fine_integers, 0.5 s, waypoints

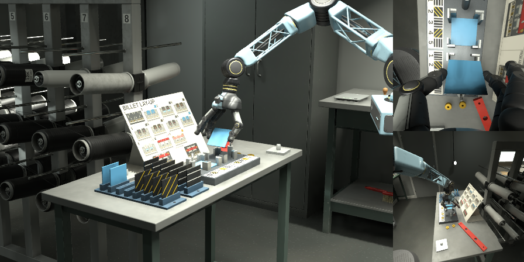R 742 -97 979, 9 23 -97, 92 -39 0, 79, tips 0 -37 176, 30 107 170, 0 65 179, -30 107 170. Base. Camera 391 2116 1509, 20 -95 -22, -98 -20 0
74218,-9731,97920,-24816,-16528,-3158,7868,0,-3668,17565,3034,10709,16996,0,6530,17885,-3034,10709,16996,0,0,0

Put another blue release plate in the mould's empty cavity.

74420,-8850,92939,-24869,-16526,-3151,6381,0,-2301,17229,3034,10785,16950,0,4601,17931,-3034,10785,16950,-9,0,4
